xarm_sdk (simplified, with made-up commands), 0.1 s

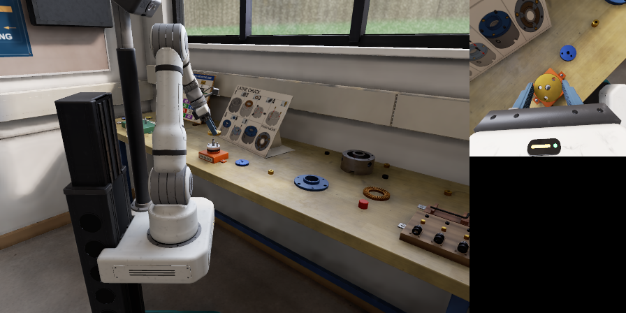R 154 473 991, 46 5 -89, 10 -99 0, 58. Base. Camera 244 -782 1357, 0 93 -36, 100 0 1
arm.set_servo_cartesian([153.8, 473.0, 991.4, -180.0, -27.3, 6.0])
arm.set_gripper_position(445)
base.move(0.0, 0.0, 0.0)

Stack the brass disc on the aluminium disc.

arm.set_servo_cartesian([148.3, 471.9, 974.3, -180.0, -27.3, 6.1])
arm.set_gripper_position(365)
base.move(0.0, 0.1, 0.0)
